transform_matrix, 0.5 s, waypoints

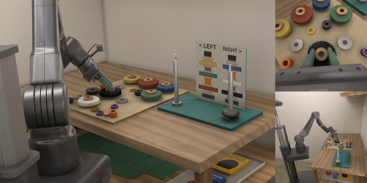R 648 102 51, 34 -54 -77, -85 -53 0, 36. Base. Camera -926 -705 617, 87 38 -32, 38 -92 -6
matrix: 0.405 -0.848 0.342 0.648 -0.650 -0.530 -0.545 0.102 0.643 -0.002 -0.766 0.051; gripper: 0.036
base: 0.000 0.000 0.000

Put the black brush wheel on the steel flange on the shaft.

matrix: 0.364 -0.879 0.307 0.616 -0.674 -0.476 -0.565 0.047 0.643 -0.001 -0.766 0.115; gripper: 0.027
